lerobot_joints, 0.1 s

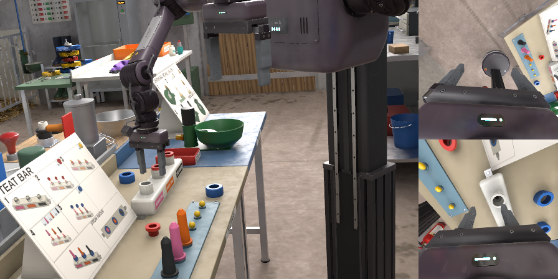R joints 58 92 -100 111 -49 -13 81, 283 -436 122, 0 0 -100, 39 -92 0, 58. L joints 140 34 -125 104 -78 37 152, 468 181 481, 0 0 -100, 0 -100 0, 110. Torso joints 899. Base. Camera 1075 862 639, -59 -76 -28, -77 63 -9
{"right_j1.pos": 57.9, "right_j2.pos": 91.6, "right_j3.pos": -100.1, "right_j4.pos": 110.6, "right_j5.pos": -49.2, "right_j6.pos": -12.8, "right_j7.pos": 81.1, "right_grip.pos": 52, "left_j1.pos": 139.8, "left_j2.pos": 34.3, "left_j3.pos": -124.8, "left_j4.pos": 104.5, "left_j5.pos": -77.6, "left_j6.pos": 37.4, "left_j7.pos": 151.7, "left_grip.pos": 100, "t1.pos": 898.6, "forward.pos": 0.0, "left.pos": 0.0, "turn_left.pos": 0.0}

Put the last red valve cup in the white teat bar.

{"right_j1.pos": 61.6, "right_j2.pos": 83.2, "right_j3.pos": -101.3, "right_j4.pos": 109.6, "right_j5.pos": -52.7, "right_j6.pos": -15.3, "right_j7.pos": 83.1, "right_grip.pos": 52, "left_j1.pos": 139.9, "left_j2.pos": 34.4, "left_j3.pos": -124.8, "left_j4.pos": 104.5, "left_j5.pos": -77.6, "left_j6.pos": 37.4, "left_j7.pos": 151.7, "left_grip.pos": 100, "t1.pos": 898.2, "forward.pos": 0.0, "left.pos": 0.0, "turn_left.pos": 0.0}
